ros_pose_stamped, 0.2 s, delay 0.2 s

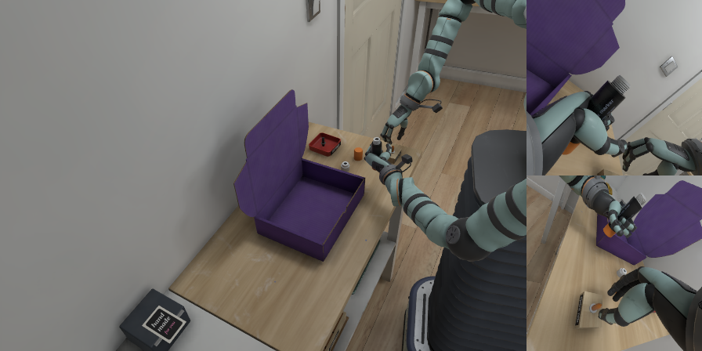R 358 -289 838, 0 0 -100, 76 65 0, 24, tips 13 21 105, 18 58 105, 4 58 106. L 397 -179 900, -8 -100 4, -99 9 6, 1, tips 5 -16 104, 16 -30 61, 5 -29 60. Base. Camera 345 846 1723, 30 -67 -67, -95 -30 -12
right_pose: {position: {x: 0.3581, y: -0.2890, z: 0.8376}, orientation: {x: 0.421, y: 0.907, z: -0.001, w: 0.001}}
right_gripper: {position: 0.0244}
right_thumb: {thumb_x: 0.0125, thumb_y: 0.0208, thumb_z: 0.1050}
right_index: {index_x: 0.0178, index_y: 0.0577, index_z: 0.1052}
right_middle: {middle_x: 0.0035, middle_y: 0.0578, middle_z: 0.1055}
left_pose: {position: {x: 0.3974, y: -0.1793, z: 0.8998}, orientation: {x: 0.484, y: -0.496, z: 0.471, w: 0.546}}
left_gripper: {position: 0.0011}
left_thumb: {thumb_x: 0.0050, thumb_y: -0.0160, thumb_z: 0.1040}
left_index: {index_x: 0.0164, index_y: -0.0302, index_z: 0.0613}
left_middle: {middle_x: 0.0047, middle_y: -0.0292, middle_z: 0.0604}
base: {forward: 0.0000, left: 0.0000, turn_left: 0.000}

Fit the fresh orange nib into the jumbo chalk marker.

right_pose: {position: {x: 0.3582, y: -0.2861, z: 0.8030}, orientation: {x: 0.422, y: 0.907, z: -0.001, w: 0.001}}
right_gripper: {position: 0.0245}
right_thumb: {thumb_x: 0.0130, thumb_y: 0.0204, thumb_z: 0.1050}
right_index: {index_x: 0.0177, index_y: 0.0586, index_z: 0.1051}
right_middle: {middle_x: 0.0036, middle_y: 0.0585, middle_z: 0.1055}
left_pose: {position: {x: 0.3974, y: -0.1795, z: 0.8997}, orientation: {x: 0.485, y: -0.496, z: 0.471, w: 0.545}}
left_gripper: {position: 0.0032}
left_thumb: {thumb_x: 0.0050, thumb_y: -0.0165, thumb_z: 0.1041}
left_index: {index_x: 0.0165, index_y: -0.0323, index_z: 0.0560}
left_middle: {middle_x: 0.0048, middle_y: -0.0321, middle_z: 0.0531}
base: {forward: -0.0001, left: 0.0001, turn_left: 0.000}
